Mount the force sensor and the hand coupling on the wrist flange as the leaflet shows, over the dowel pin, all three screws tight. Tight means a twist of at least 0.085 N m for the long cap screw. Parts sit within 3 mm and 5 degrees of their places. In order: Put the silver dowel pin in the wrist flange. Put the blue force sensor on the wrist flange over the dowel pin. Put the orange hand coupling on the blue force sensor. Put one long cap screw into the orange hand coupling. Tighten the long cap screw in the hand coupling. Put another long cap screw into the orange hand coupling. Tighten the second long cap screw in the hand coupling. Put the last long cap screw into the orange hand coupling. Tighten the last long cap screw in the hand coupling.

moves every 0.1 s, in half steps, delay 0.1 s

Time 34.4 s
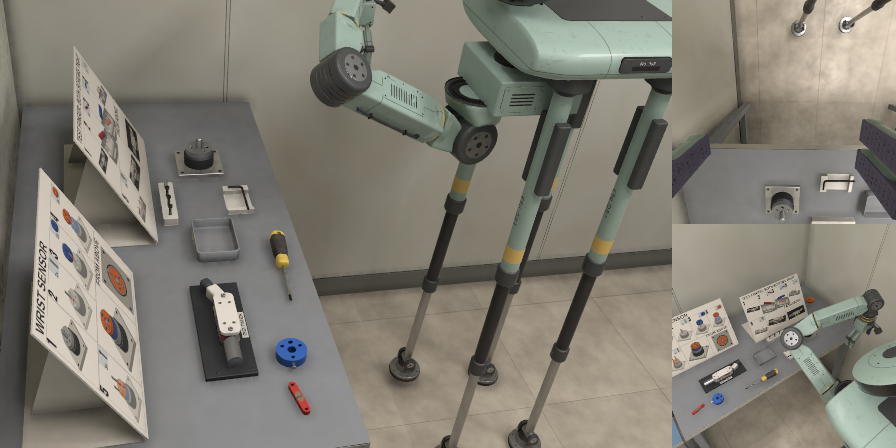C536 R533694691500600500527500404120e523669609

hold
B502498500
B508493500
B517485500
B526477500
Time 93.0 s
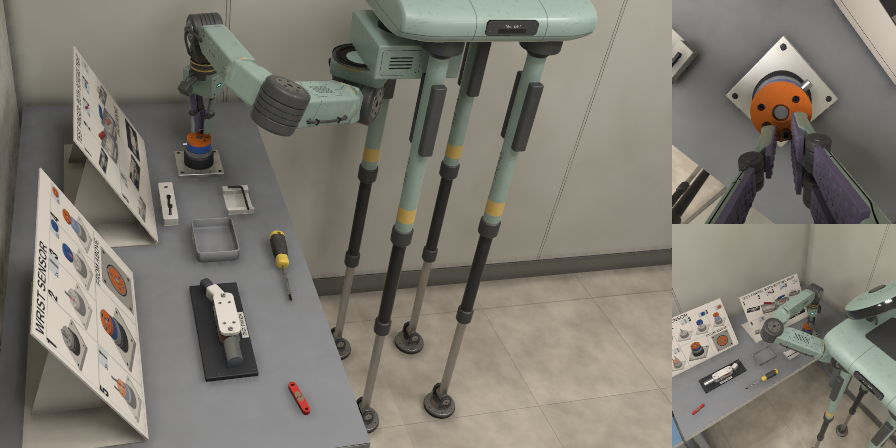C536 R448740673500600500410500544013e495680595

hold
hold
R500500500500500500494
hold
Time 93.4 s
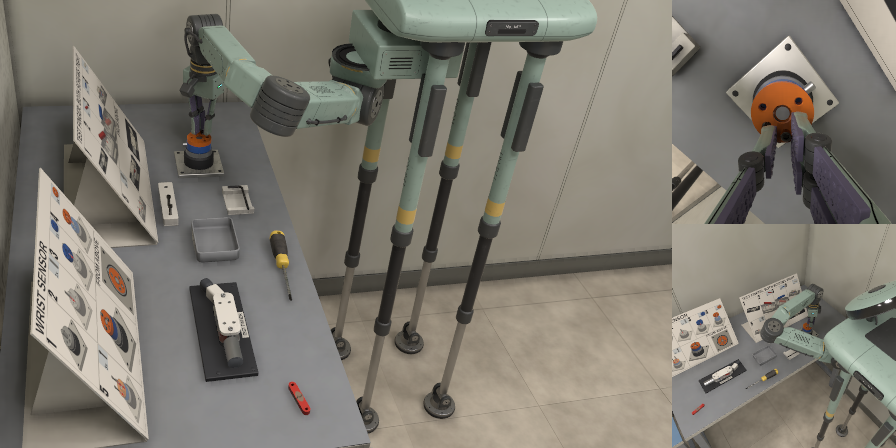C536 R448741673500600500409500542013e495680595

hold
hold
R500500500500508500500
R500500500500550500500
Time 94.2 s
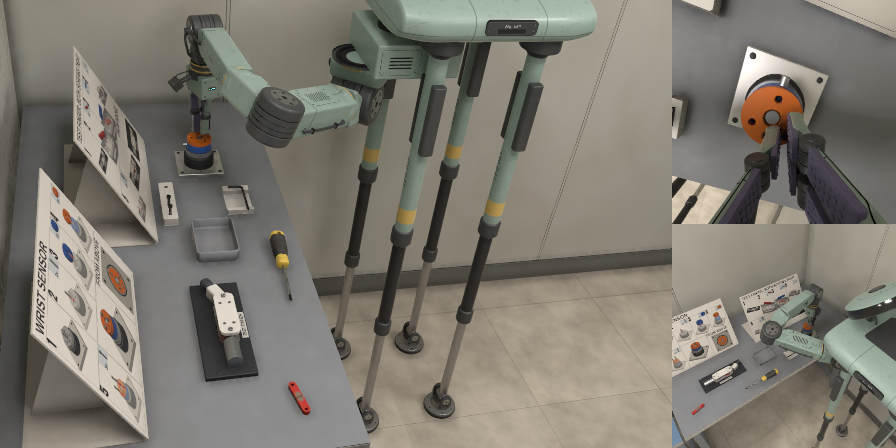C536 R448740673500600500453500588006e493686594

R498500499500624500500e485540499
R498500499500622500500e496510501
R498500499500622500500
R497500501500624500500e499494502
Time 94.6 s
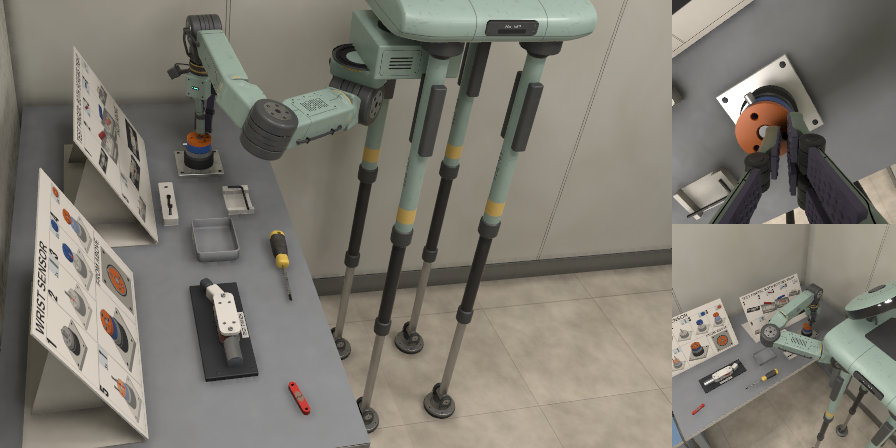C536 R448740673500600500538500593006e491693594

R497500501500624500500
R497500501500622500500e502488501
R499500502500626500500e500496500
R499500502500622500500
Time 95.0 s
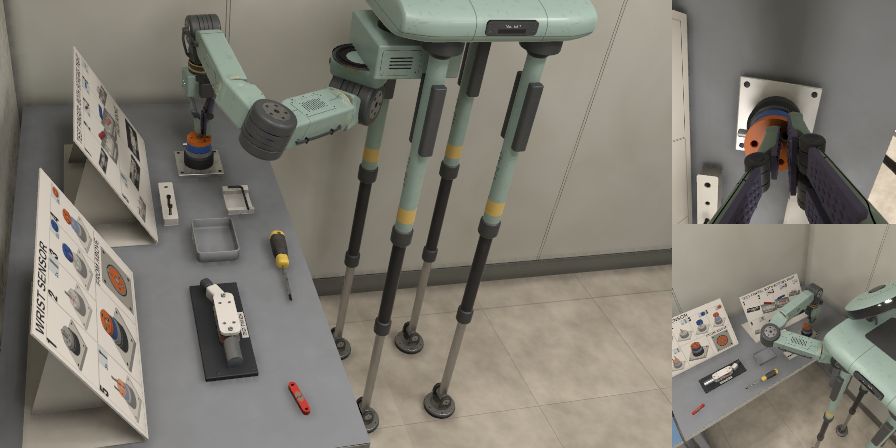C536 R448740673501600500596499530005e490693594

R499500502500622500500e498502499
R499500502500624500500
R499500502499624502500e504488499
R500500500502624501500e502500501
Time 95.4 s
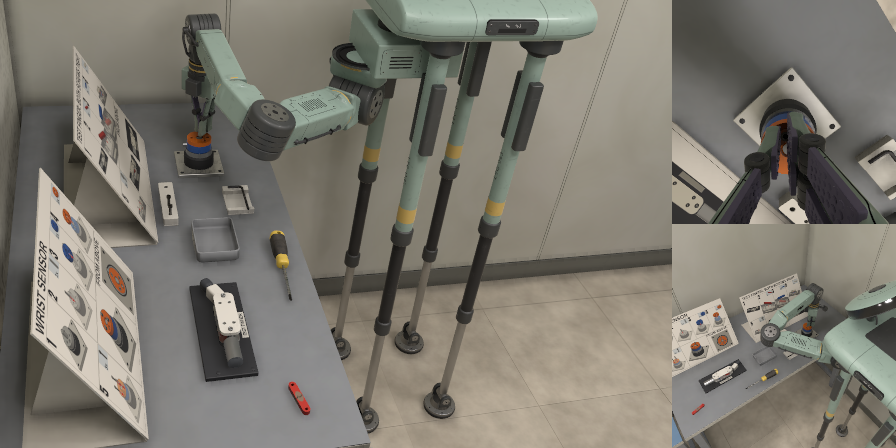C536 R448741673500600500584500445005e489694595

R502500501500620500500e505492498
R502500501500622500500e499496502
R502500501500624500500e501500498
R502500501500622500500e503496499
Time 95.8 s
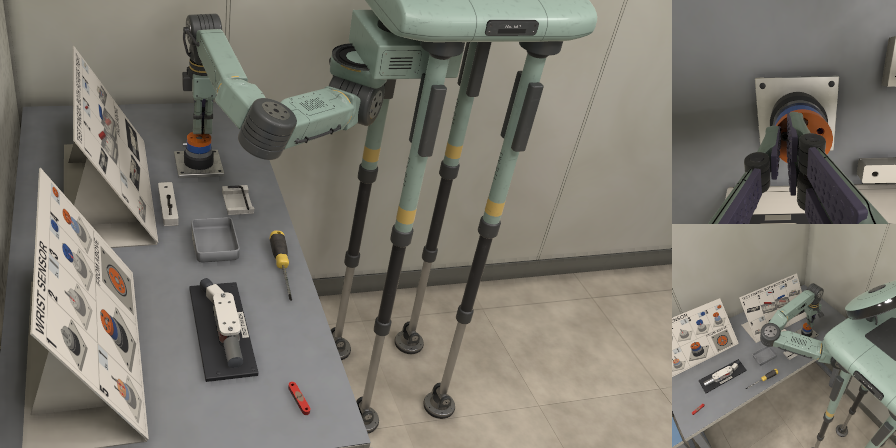C536 R448741673500600500512500401005e490693594

R502500501500622500500
R501500498500622500500
R501500498500616500500
R500500500500574500500
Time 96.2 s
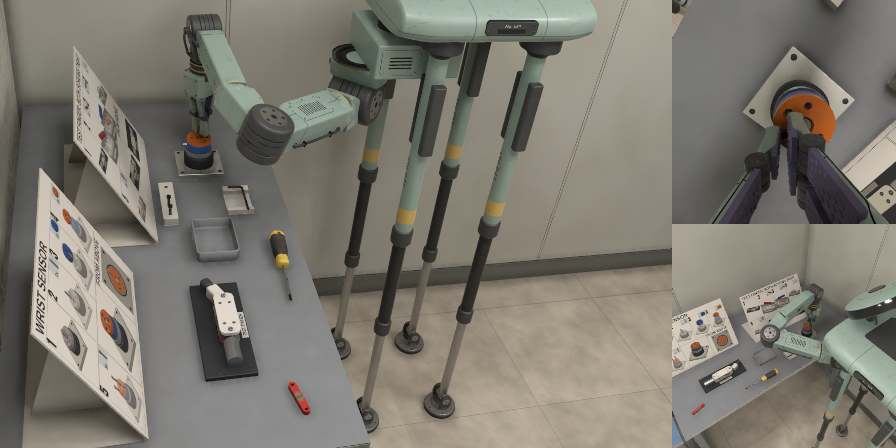C536 R448741673500600500432500427005e489696594

R500500500500530500500
hold
hold
R498492499500500500507
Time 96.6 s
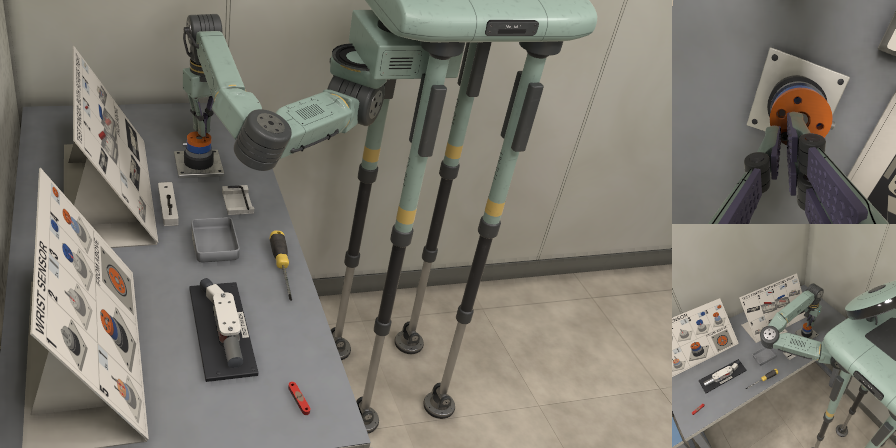C536 R448741673500600500417500444005e488700595

R498486499500496500500
R498486499499476502500
R500494500500452500500e510474497
R500500500500418500500
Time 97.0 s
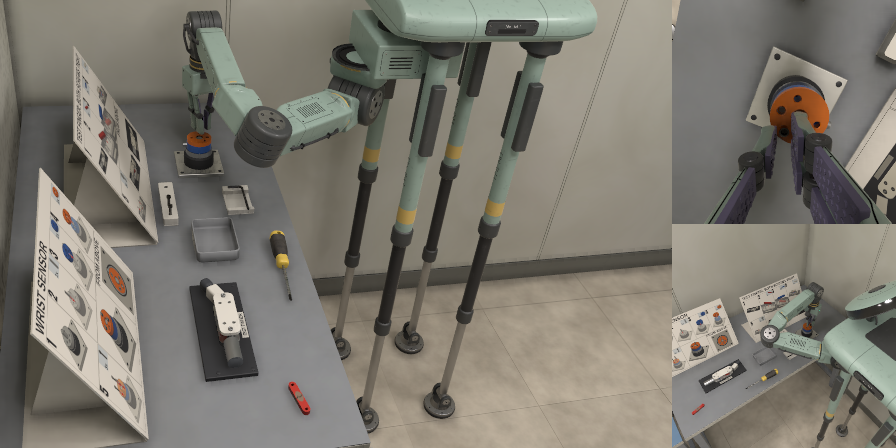C536 R448739673500600500424500436013e488698595

R500500500500392500500
R500500500500382500500
R500500500500378500500
R500500500500376500500
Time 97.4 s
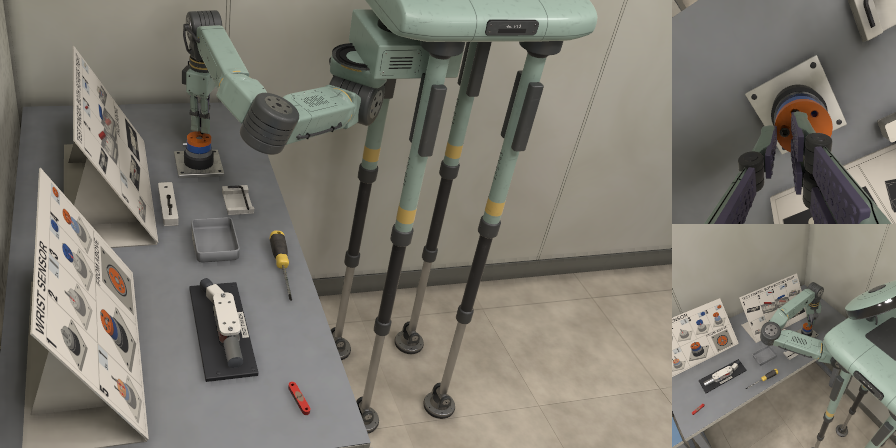C536 R448739673500600500488500401013e491690595

R500500500500374500500e521446505
R500500500502376501500
R498498499500374500500e510478501
R501498498500378500500e504494499
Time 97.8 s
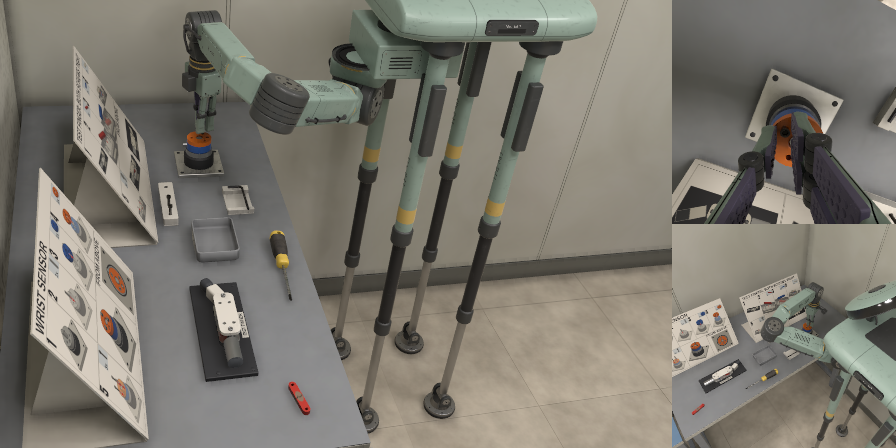C536 R448739673500600500570500428013e495679596

R498500499500378500500e501502498
R501500498500378500500e501504498
R500500500500378500500e499506497
R500500500500376500500e503498499
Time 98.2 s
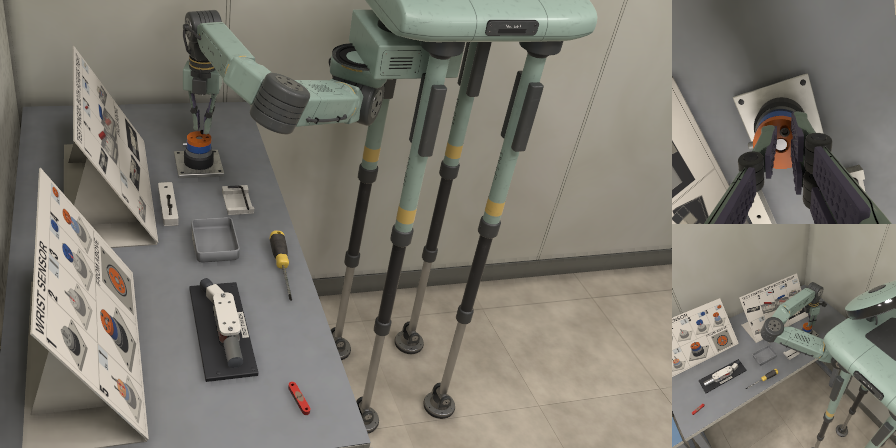C536 R448738673500600500600500506013e495679596

R500500500500376500500e502496501
R500500500500376500500e502496501
R500500500500378500500e502498501
R500500500500376500500e499506497
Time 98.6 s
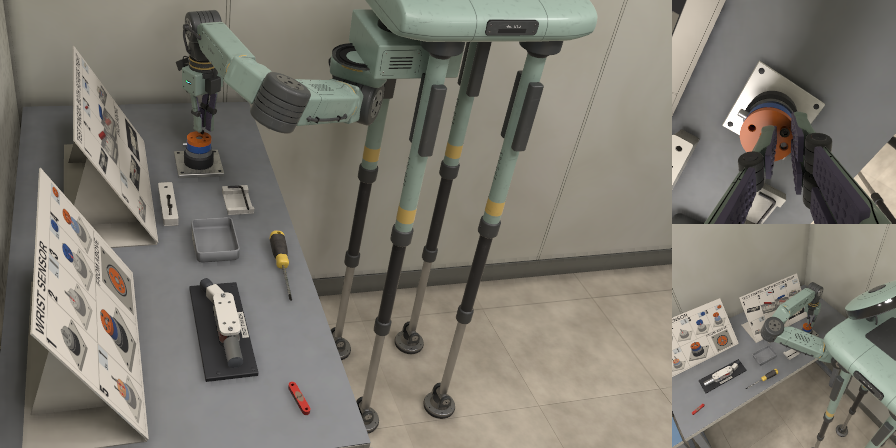C536 R448739673500600500559500581013e495679596

R500500500500376500500e500500500
R502500501500378500500e498506499
R502502501500376500500e504494501
R500500500500378500500e500500500
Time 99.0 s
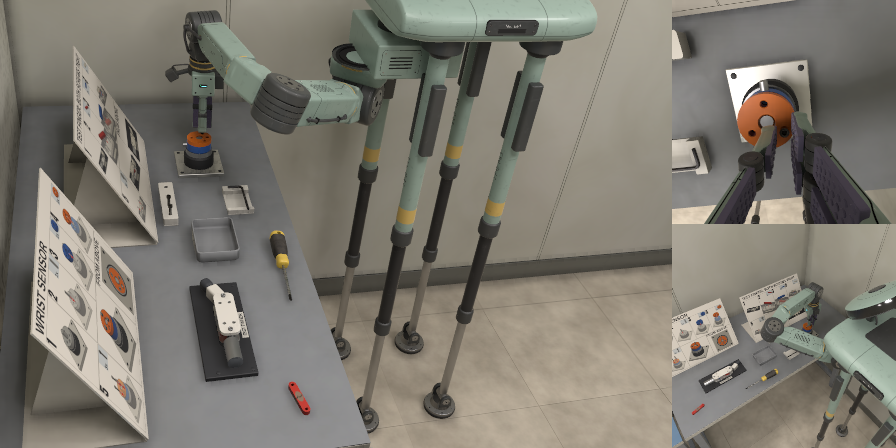C536 R448739673500600500475500597013e495679596

R501500498500382500500e502496501
R502508501500402500500e495514496
R503516499500428500500e495518496
R502512501501462498500
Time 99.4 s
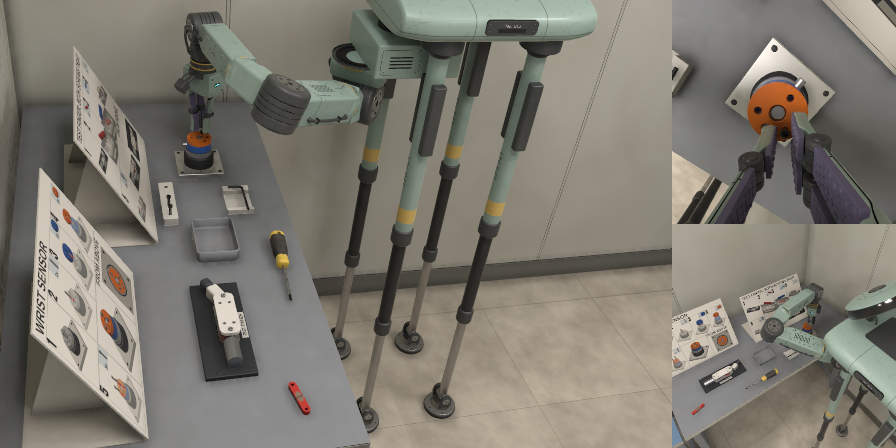C536 R448740673500600500415500553013e495679595

R500504500500486500500
hold
hold
R500500500500500500494
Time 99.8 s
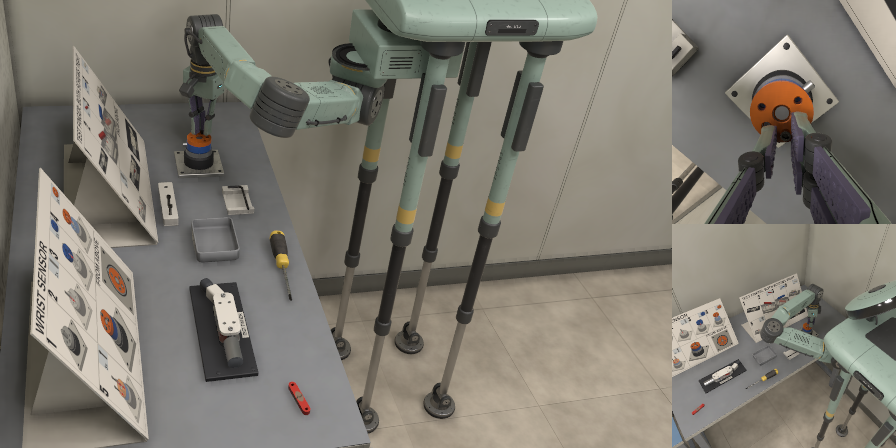C536 R448741673500600500410500543013e495681595

hold
R500500500
hold
R500500500500510500500
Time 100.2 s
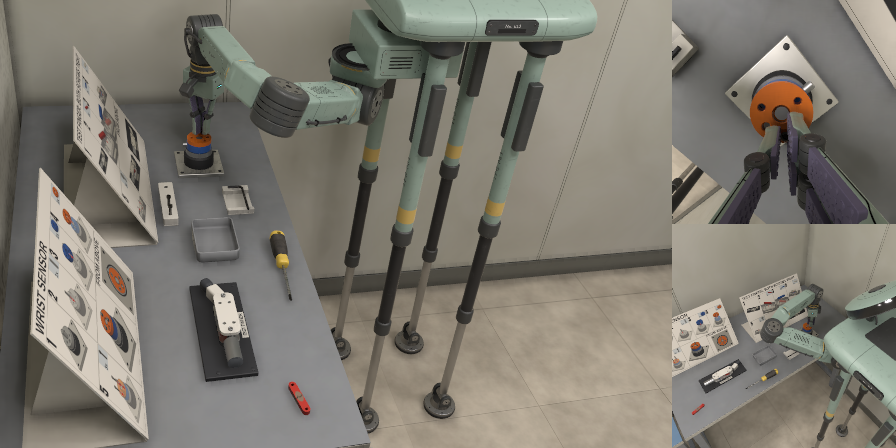C536 R448741673500600500410500543006e495681595

R500500500500550500500
R499500497500592500500
R499500497500616500500
R498500499500622500500e480554497
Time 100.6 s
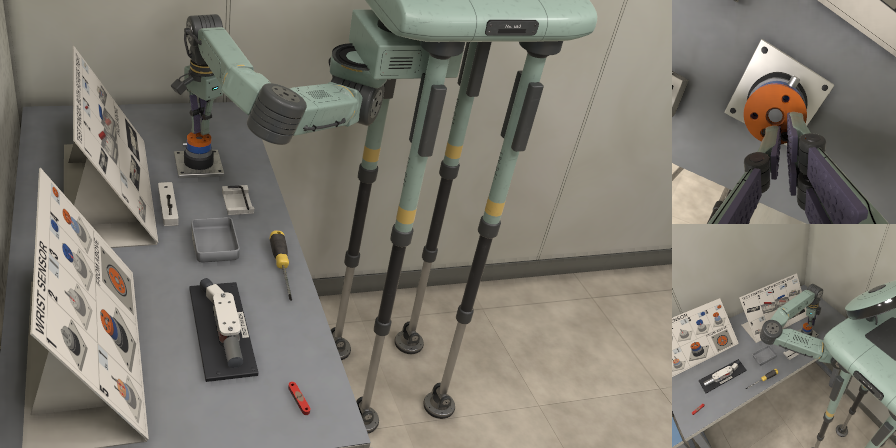C536 R448741673500600500437500578006e494684595

R498500499500622500500
R498500499500622500500e487534500
R498500499500620500500e497504501
R498500499500622500500
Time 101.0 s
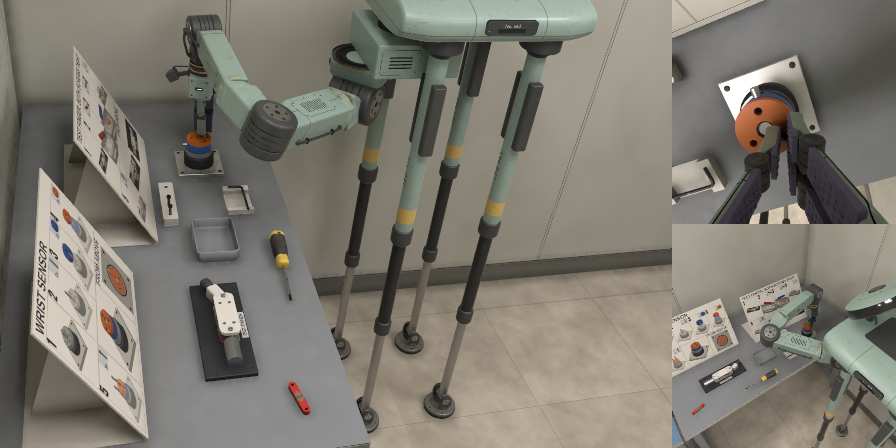C536 R448741673500600500519500598006e490694594

R498500499500622500500e502492501
R498500499500624500500
R497500501500624500500e503490499
R497500501500622500500e500496500
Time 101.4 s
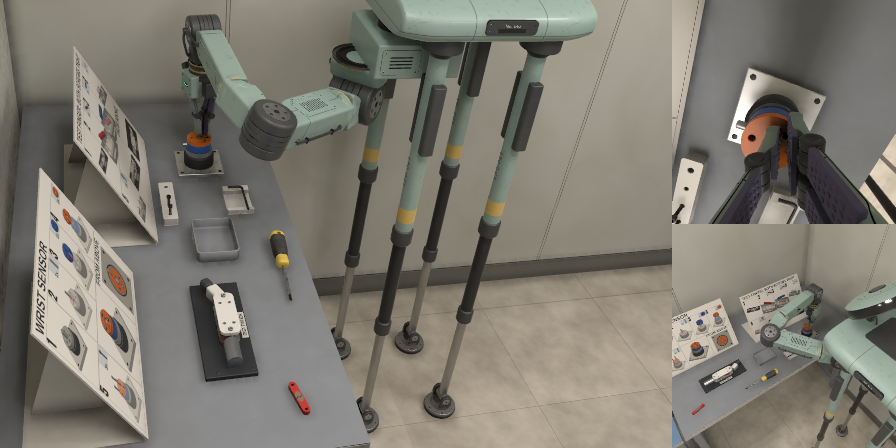C536 R448741673500600500587500549006e490694594

R499500502500622500500e500494500
R499500502500620500500e501498498
R500500500500624500500
R500500500500624500500e500500500
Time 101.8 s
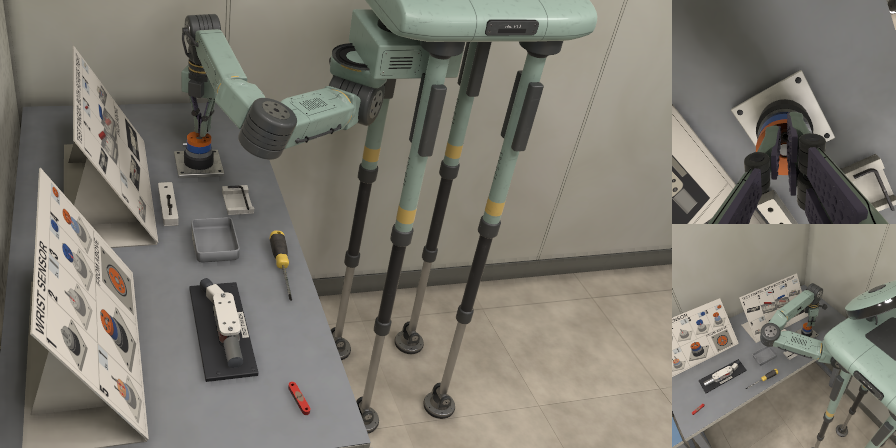C536 R448741673501600500594500465005e490693594

R500500500500624500500e500500500
R500500500500622500500e503492499
R500500500500624500500e501498498
R500500500500622500500e501502496
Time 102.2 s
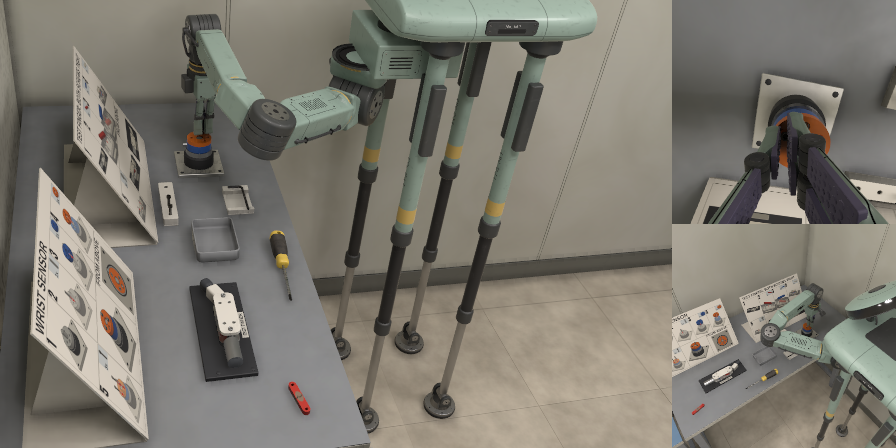C536 R448741673501600500534500406005e490694595

R500500500500624500500e503496497
R501500498500624500500
R501500498499622502500
R501500498502614501500
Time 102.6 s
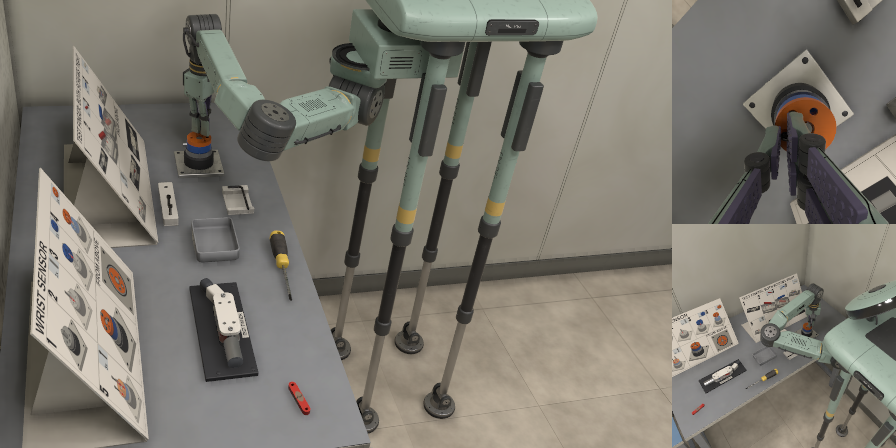C536 R448741673501600500448500414005e489694594

R501500498500574500500
R500500500500528500500
hold
hold
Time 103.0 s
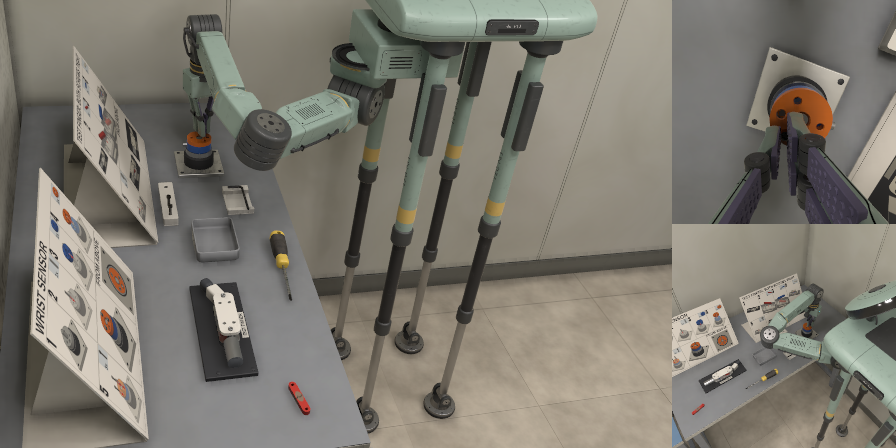C536 R448741673500600500417500444005e488700595

R498492499500500500507
R499486497500496500500
R499486497499476502500
R500496500499450502500e509474499
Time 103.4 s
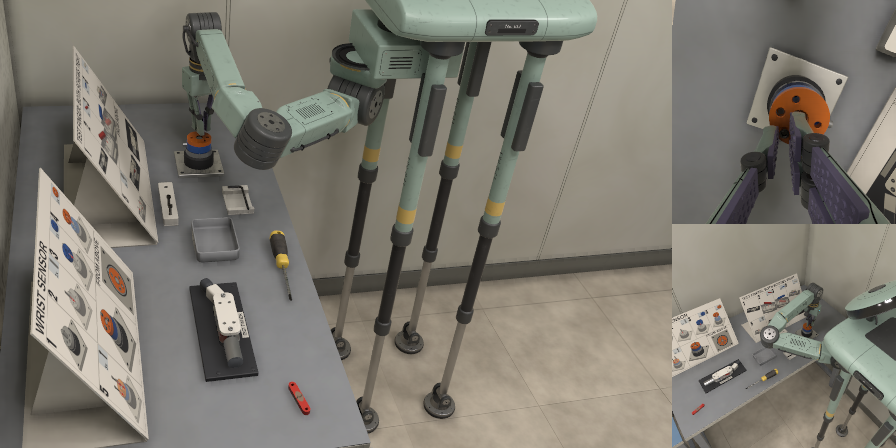C536 R448739673500600500418501442013e488699595

R499500502500418500500
R500500500501394498500
R500500500500382500500
R498500499500376500500
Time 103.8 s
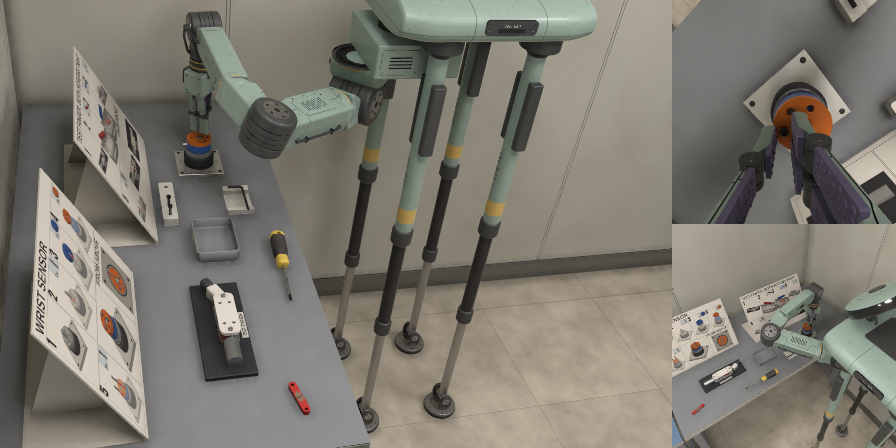C536 R448739673500600500468500405013e490693594

R500500500500378500500e520446505
R500500500500376500500
R500500500500378500500
R498498499500378500500e510478501
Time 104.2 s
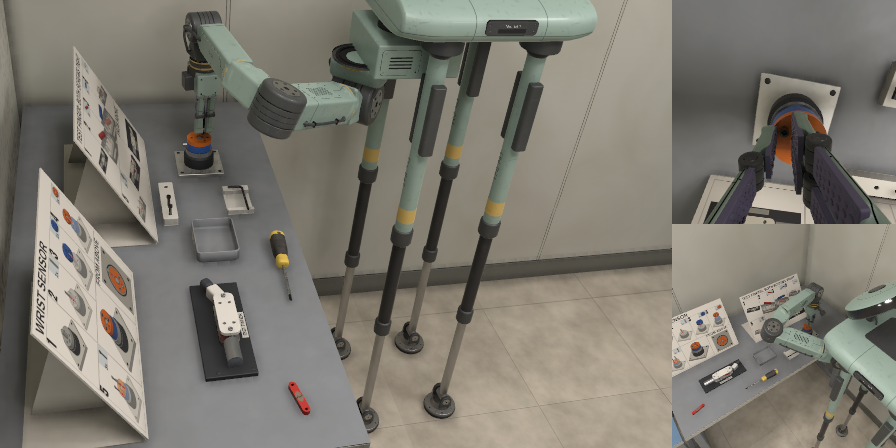C536 R448739673500600500552500415013e494682595

R501500498500378500500e504494499
R500500500502378501500e501508496
R500500500500378500500e502496501
R500500500500376500500e501502498
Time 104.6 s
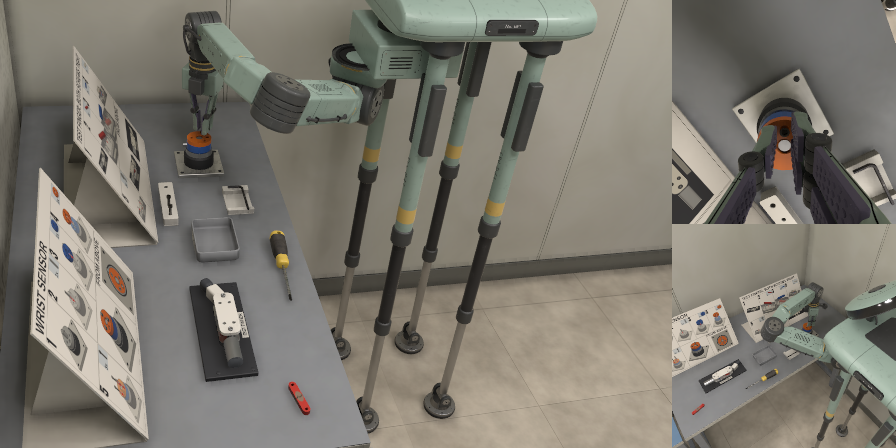C536 R448739673500600500599500484013e495679596

R500500500500374500500e498504499
R500500500500378500500e501504498
R501500498500378500500e502498501
R501500498500378500500e502498501
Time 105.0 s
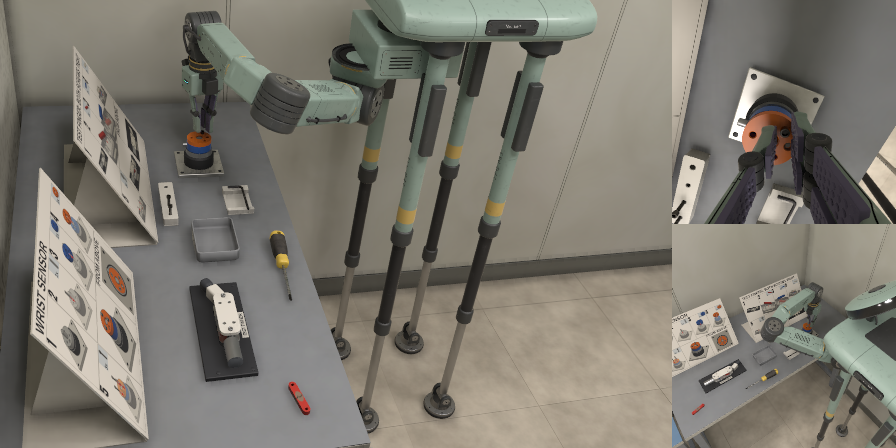C536 R448739673500600500575500567013e495679596

R500500500500378500500e498506499
R500500500500378500500e499498502
R500500500500378500500e500500500
R502500501500376500500e502494501
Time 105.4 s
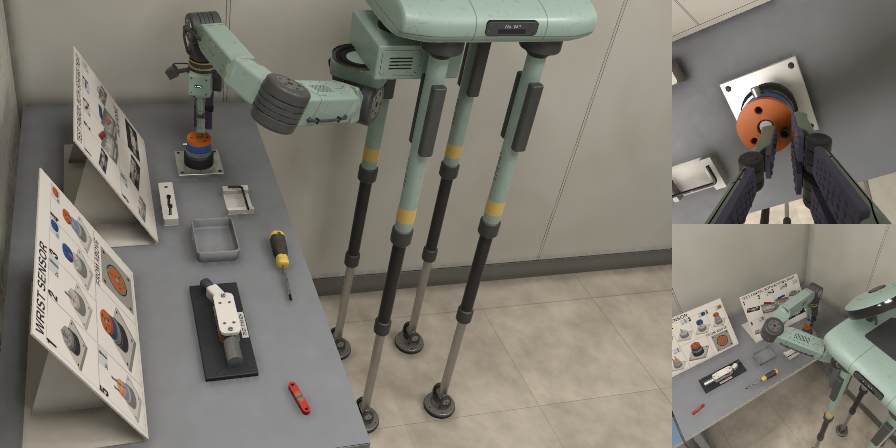C536 R448739673500600500497500600013e495679596

R502500501500376500500e498506499
R500502500500382500500e501494503
R500508500500402500500e502496501
R503514499500430500500e497514497
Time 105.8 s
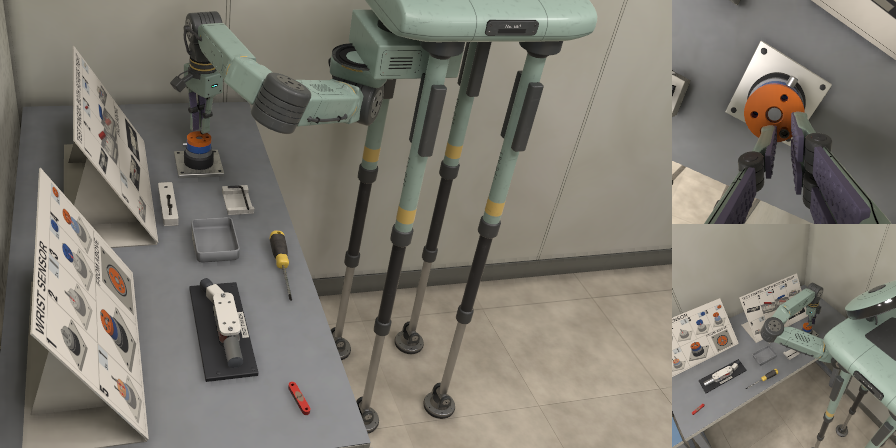C536 R448739673500600500423500564013e495679596

R503512499500462500500e493522495
Re494514498
hold
hold
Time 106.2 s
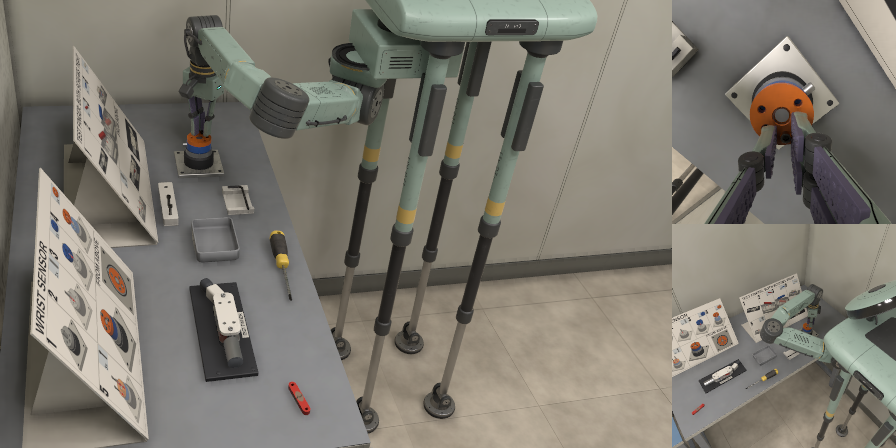C536 R448741673500600500410500543013e495681595

R500500500500500500494
hold
hold
hold
R500500500500508500500
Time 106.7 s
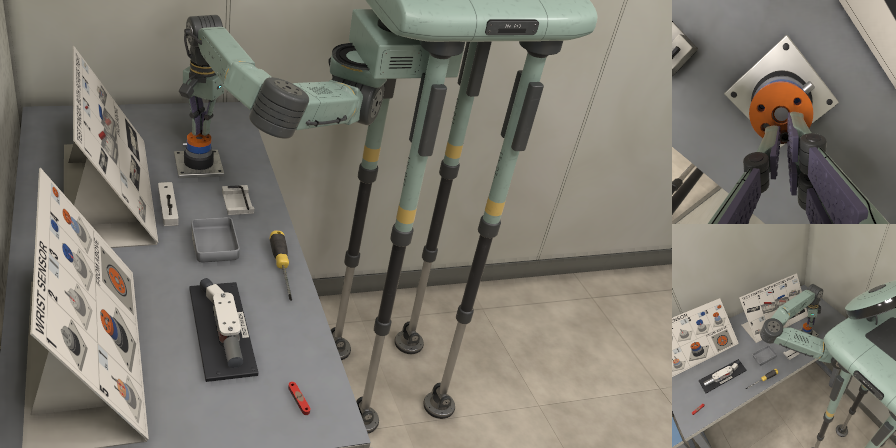C536 R448741673500600500410500543006e495681595

R500500500500548500500
R498500499500594500500
R498500499500616500500
R498500499500624500500e482552496
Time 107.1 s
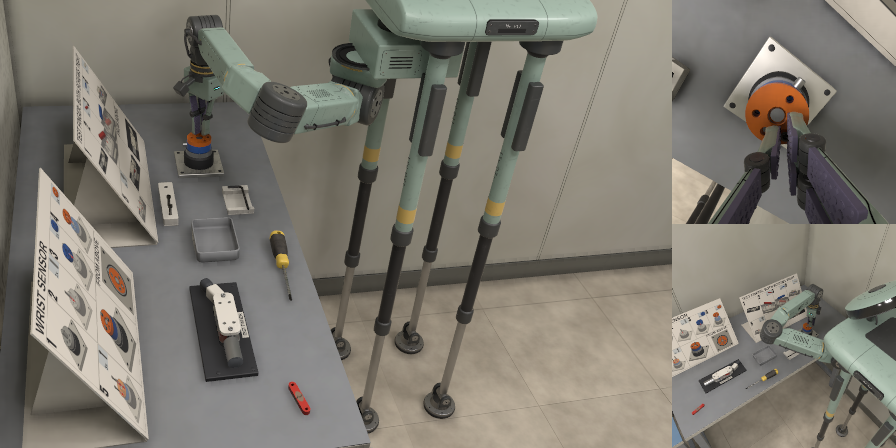C536 R448741673500600500428500570006e494685594

R498500499500624500500
R498500499500624500500e487536500
R497500501500624500500e496508501
R497500501500622500500
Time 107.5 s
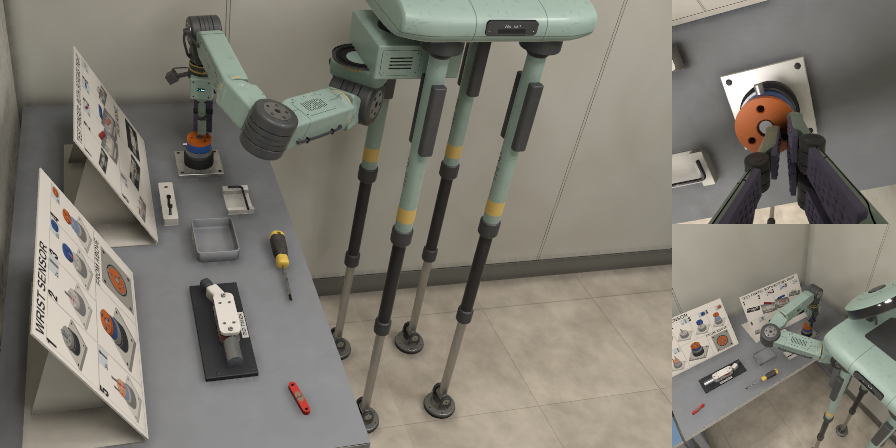C536 R448741673500600500508500600006e490694594

R499500502500620500500e503492499
R499500502500622500500
R499500502500624500500e500496500
R499500502501622498500e500496500
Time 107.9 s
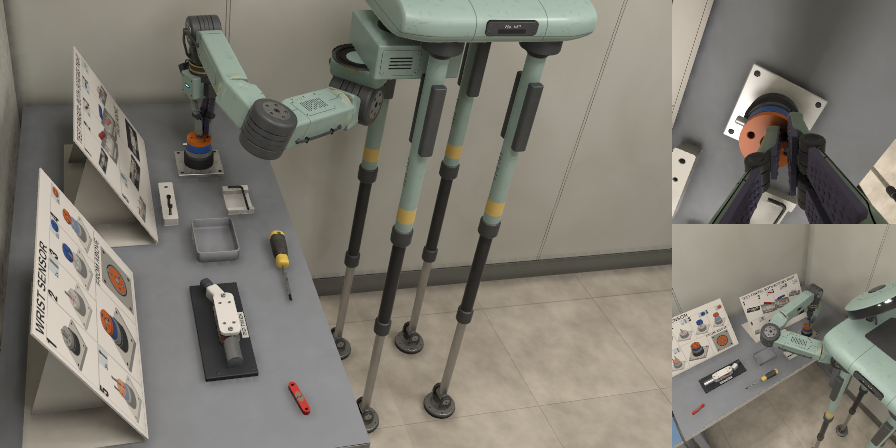C536 R448741673500600500581500558006e490694594

R499500502500622500500
R499500502500624500500e500498500
R499500502502624501500e500502500
R501502503500624500500e504488499
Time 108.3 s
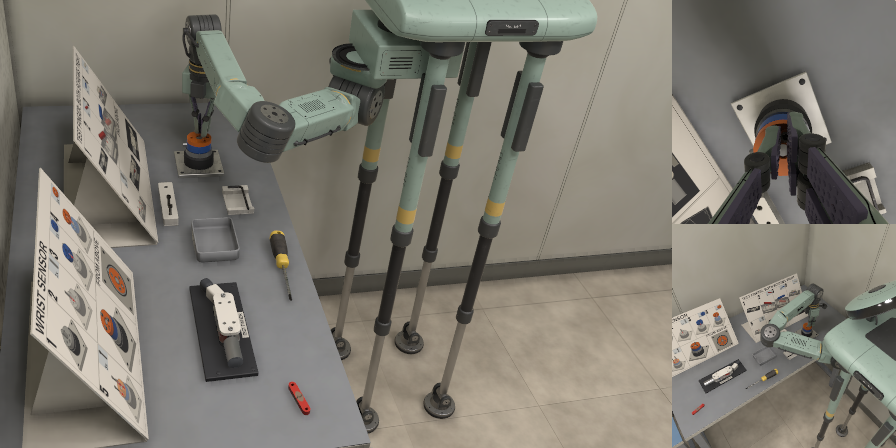C536 R448741673500600500597500476006e489694594

R501502503500620500500e500498500
R501502503500620500500e497504501
R501502503501624498500e498504499
R502502501500624500500e497506501
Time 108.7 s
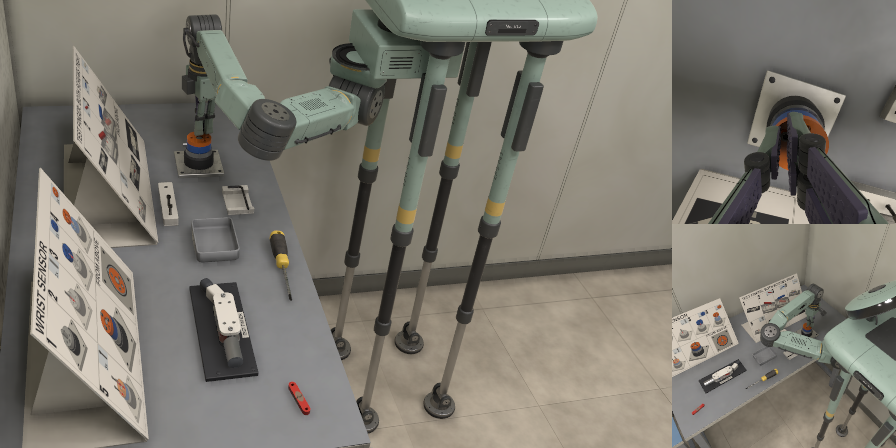C536 R448741673500600500544500410005e490694594

R502502501500622500500e505492498
R502502501500624500500
R502502501500622500500e494522500
R502502501501614498500
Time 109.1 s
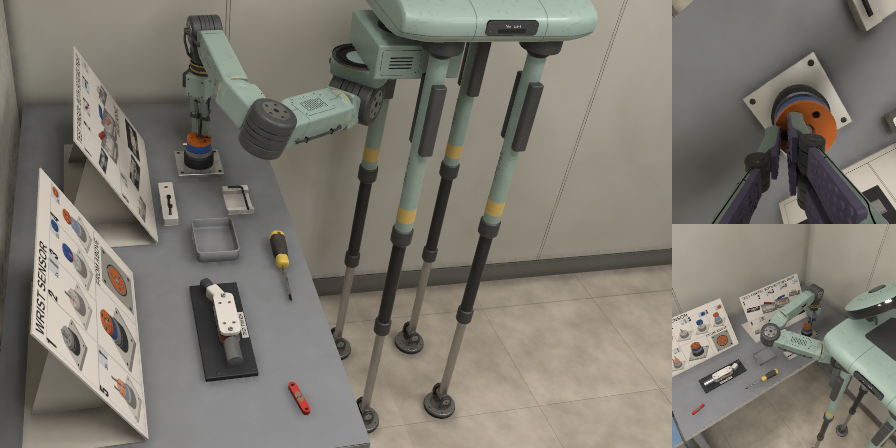C536 R448741673500600500458500409005e490694594

R500502500500576500500
R500502500500528500500
hold
hold
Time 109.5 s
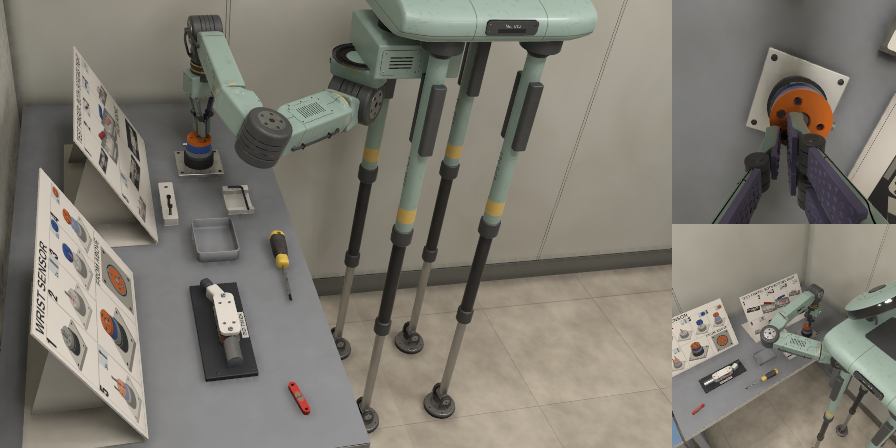C536 R448741673500600499417500444005e488698595

R500492500502500501507
R498486499502496501500
R498486499500476500500
R498494499500450500500
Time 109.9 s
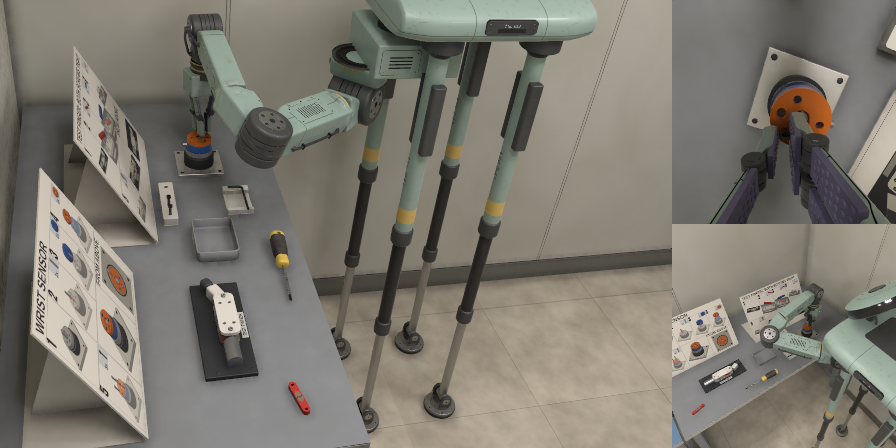C536 R448740673500600500417500444013e488698594

R500500500500418500500
R500500500501394498500
R500500500501378498500
R500500500500378500500e521448501
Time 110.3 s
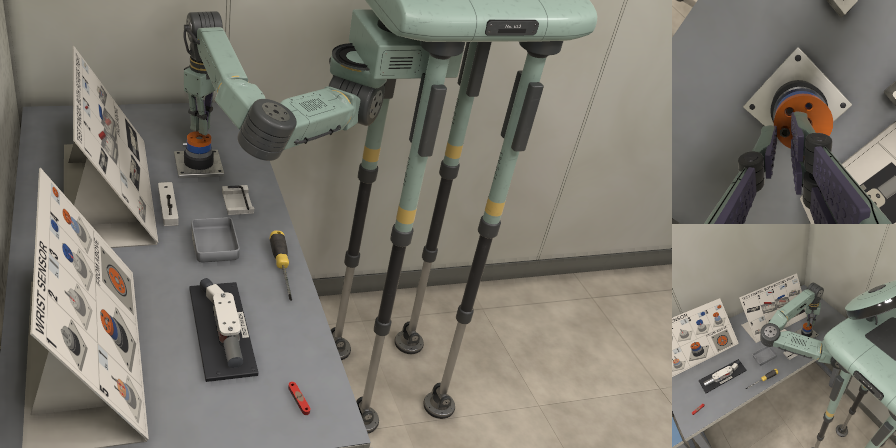C536 R448739673500600500458500409013e490692595

R500500500500378500500
R500498500500376500500
R500500500500378500500
R498500499500376500500e508480503
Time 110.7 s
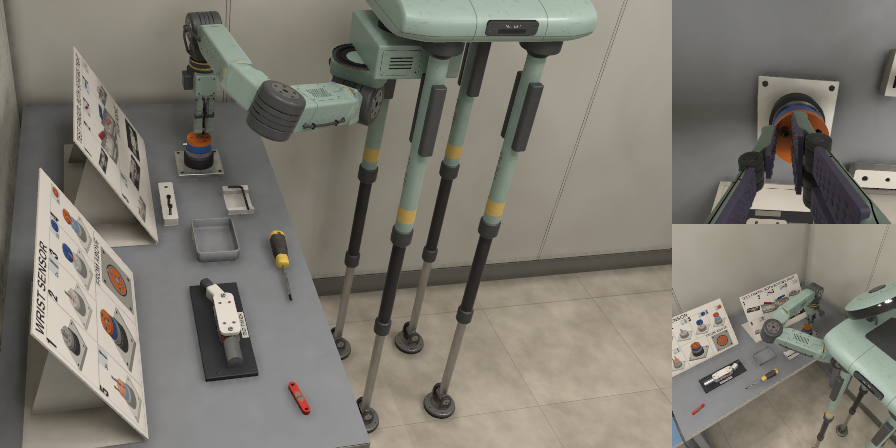C536 R448739673500600500542500409013e494682595

R500500500500374500500e501502498
R498500499500376500500e499508497
R501500498500378500500e503500499
R500500500500378500500e503498499
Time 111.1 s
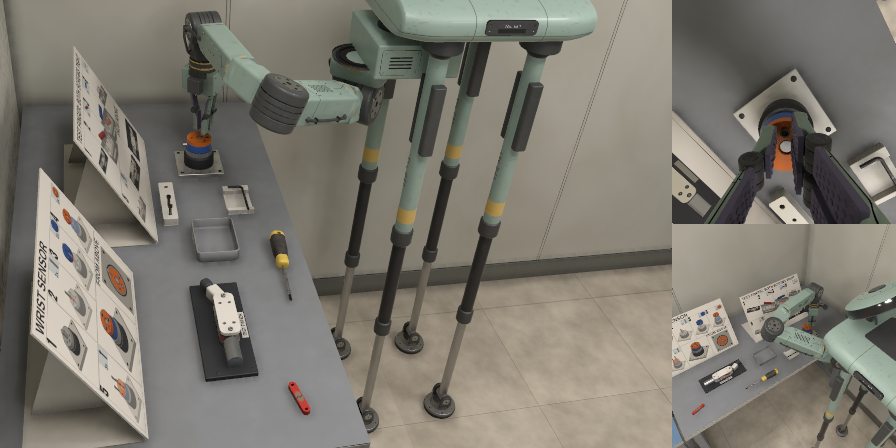C536 R448739673500600500597500475013e495679596

R500500500500376500500e499506497
R500500500500378500500e503498499
R500500500500374500500e500502500
R503500499500376500500e504494501
